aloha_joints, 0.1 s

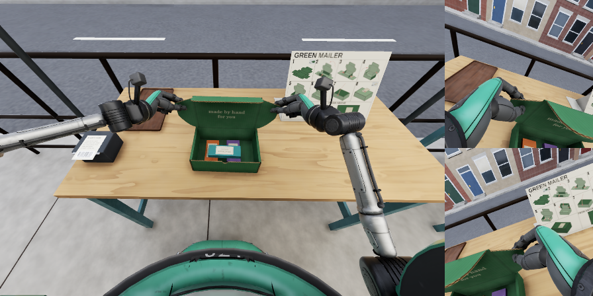R joints 8 23 0 118 33 -56 60, 548 -184 196, 40 72 -57, 88 -47 1, 2, tips 15 40 125, 24 53 126, 6 59 126, -10 40 66, -21 39 60. L joints 74 66 -88 114 20 -27 130, 561 140 197, 32 -75 -57, -92 -39 -1, 6, tips 15 -41 124, 24 -55 126, 7 -69 125, -10 -40 66, -21 -40 60. Torso joints 286. Base. Head 0 49. Camera 112 0 552, 60 0 -80, 0 -100 0
[1.283, 1.154, -1.544, 1.987, 0.346, -0.479, 2.276, 0.07, 0.015, -0.041, 0.124, 0.024, -0.055, 0.126, 0.007, -0.069, 0.125, -0.010, -0.040, 0.066, -0.021, -0.040, 0.060, 0.140, 0.397, -0.008, 2.062, 0.575, -0.975, 1.045, 0.02, 0.015, 0.040, 0.125, 0.024, 0.053, 0.126, 0.006, 0.059, 0.126, -0.010, 0.040, 0.066, -0.021, 0.039, 0.060, 0.286, 0.000, 0.000, 0.000, -0.002, 0.849]

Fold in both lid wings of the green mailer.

[1.188, 1.132, -1.466, 2.091, 0.186, -0.732, 2.458, 0.00, 0.016, -0.048, 0.121, 0.023, -0.049, 0.124, 0.006, -0.065, 0.124, -0.010, -0.040, 0.065, -0.022, -0.040, 0.059, 0.078, 0.276, -0.033, 2.162, 0.286, -1.019, 1.204, 0.00, 0.017, 0.055, 0.118, 0.022, 0.047, 0.122, 0.006, 0.049, 0.121, -0.010, 0.040, 0.063, -0.021, 0.039, 0.057, 0.286, 0.000, 0.000, 0.000, -0.003, 0.849]
